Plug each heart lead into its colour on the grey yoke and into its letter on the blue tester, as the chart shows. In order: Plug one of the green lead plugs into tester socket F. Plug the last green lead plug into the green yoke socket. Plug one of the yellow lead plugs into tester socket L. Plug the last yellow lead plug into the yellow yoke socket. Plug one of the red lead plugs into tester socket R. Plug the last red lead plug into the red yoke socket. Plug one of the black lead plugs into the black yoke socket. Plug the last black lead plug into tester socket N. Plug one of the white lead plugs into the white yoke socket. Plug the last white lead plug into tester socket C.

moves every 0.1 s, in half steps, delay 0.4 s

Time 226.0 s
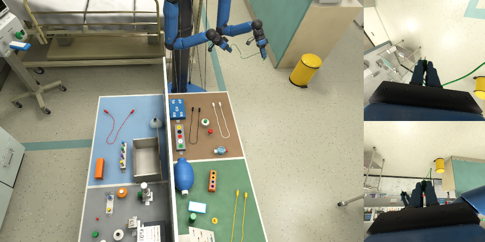C556 R606774589572567518464514592013e493770600 L667773572540578451510549586013e594770650

B516522490
B514518491
B512516492
B509513494
B507510496
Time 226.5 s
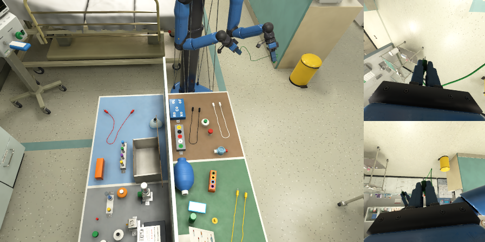C556 R622774584573567514469514594013e511770600 L682773563537578449515549586013e614770645

B504506497
B502503498
hold
hold
hold
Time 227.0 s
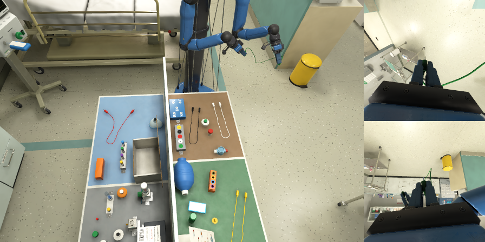C556 R630774581573567513471514595013e520770600 L689773559536578448517549585013e624770642

hold
hold
hold
B501502497
B502505493
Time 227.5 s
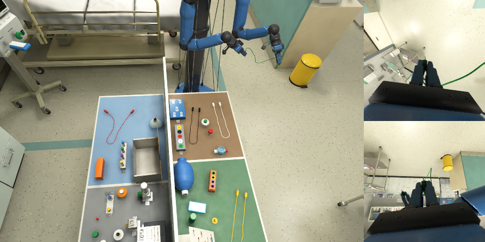C556 R630773581573567512471514595013e521770600 L689773559536578448517549585013e625770641

B503509488
B504513482
B506517477
B508521472
B510524468
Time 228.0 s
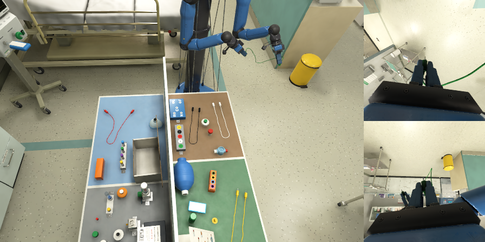C556 R630773580574567511473514595013e521770600 L689773557535577448518549585013e626770641

B511527463
B512531458
B513534453
B514536450
B516539446
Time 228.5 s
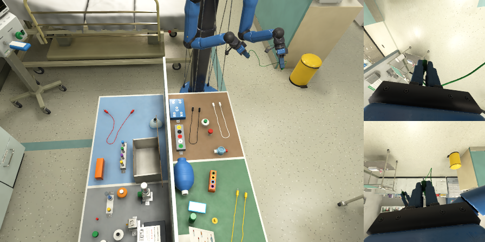C556 R636773574574567504483514598013e528770605 L692773545530577444527549583013e637770636

B517542442
B518545438
B520547435
B521550431
B522552429
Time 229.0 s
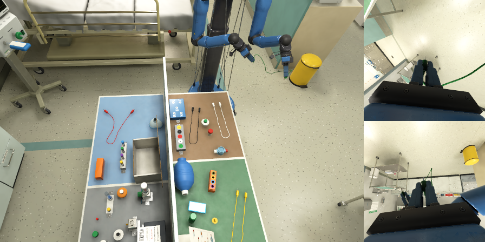C556 R643773563574567489502514599013e543770613 L692773523518577439543549576013e655770623

B523553426
B524555424
B524556422
B524557420
B525558418
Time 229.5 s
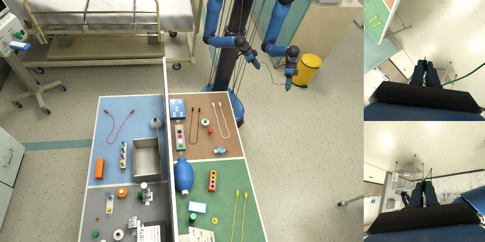C556 R649773544568567470528514595013e566770620 L687773494502577437561549562013e677770601

B526559417
B526560417
B526560417
B526560416
B527560416
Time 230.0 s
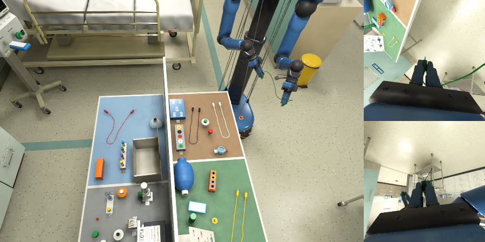C556 R650773522556567451556514582013e594770620 L670773462482577439577549540013e693770568

B526560417
B526559417
B525558418
B525557421
B524556422
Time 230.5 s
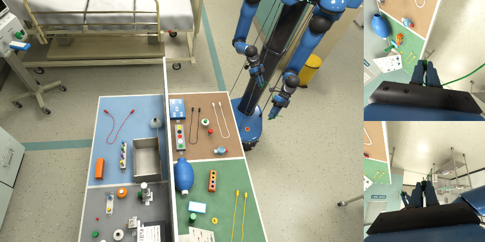C556 R644773499537567435579514559013e622770610 L644773436464577448586549513013e699770529

B523555423
B522553426
B522551429
B521549432
B519547434
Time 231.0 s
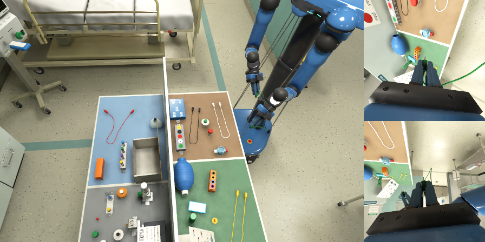C556 R631773481515567427594514532013e644770592 L611773421449578462586549486013e693770491

B518545438
B517542442
B516540446
B515537449
B513534453
